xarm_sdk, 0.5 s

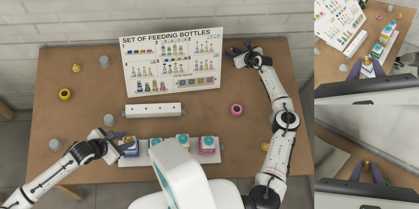R 755 -430 22, 69 16 -70, 22 -98 0, 33. L 400 125 173, 29 -54 -79, -88 -47 -1, 38. Base. Camera 0 84 1446, 37 -7 -93, -23 -97 -1
right.set_servo_cartesian([754.7, -429.7, 22.2, -179.8, -45.2, 12.6])
right.set_gripper_position(220)
left.set_servo_cartesian([399.6, 124.6, 173.5, -179.6, -37.9, -62.4])
left.set_gripper_position(253)
base.move(0.0, 0.0, 0.0)

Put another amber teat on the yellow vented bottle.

right.set_servo_cartesian([750.4, -430.2, 34.4, -179.8, -45.2, 12.6])
right.set_gripper_position(120)
left.set_servo_cartesian([399.5, 124.7, 180.1, -179.6, -38.0, -62.4])
left.set_gripper_position(360)
base.move(-0.1, 0.0, 0.0)
